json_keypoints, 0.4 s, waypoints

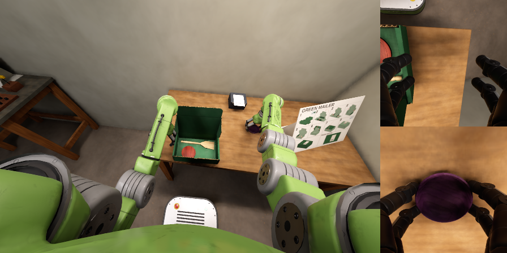R 629 -390 17, 0 0 -100, 5 100 0, 64, tips 18 -41 147, 18 39 147, -18 40 147, -18 -39 147. L 425 187 140, -10 24 -97, 3 97 23, 88, tips 19 52 147, 18 -52 147, -18 -52 146, -18 52 146. Base. Camera 105 6 761, 56 5 -83, 9 -100 0
{"right": {"points": [629.5, -390.4, 136.8, 627.1, -432.4, 16.8, 631.2, -348.4, 16.8], "thumb": [18.3, -40.7, 147.1], "index": [18.4, 39.4, 147.3], "middle": [-18.4, 40.2, 147.1], "ring": [-18.4, -39.4, 147.0]}, "left": {"points": [436.9, 158.9, 256.4, 426.3, 239.5, 153.0, 422.9, 134.9, 127.8], "thumb": [18.5, 52.0, 146.9], "index": [18.4, -51.6, 146.6], "middle": [-18.4, -52.0, 146.5], "ring": [-18.4, 51.7, 146.5]}, "base": [0.0, 0.0, 0.000]}

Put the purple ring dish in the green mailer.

{"right": {"points": [629.5, -390.5, 142.8, 627.5, -424.2, 22.8, 630.8, -356.6, 22.8], "thumb": [18.3, -36.7, 146.1], "index": [18.4, 33.8, 146.7], "middle": [-18.4, 35.2, 146.1], "ring": [-18.4, -34.4, 146.0]}, "left": {"points": [436.8, 157.9, 256.2, 426.3, 239.3, 153.4, 422.9, 135.0, 127.4], "thumb": [18.5, 51.6, 146.9], "index": [18.4, -52.1, 146.6], "middle": [-18.4, -51.4, 146.8], "ring": [-18.4, 50.5, 146.5]}, "base": [0.2, -0.1, 0.000]}
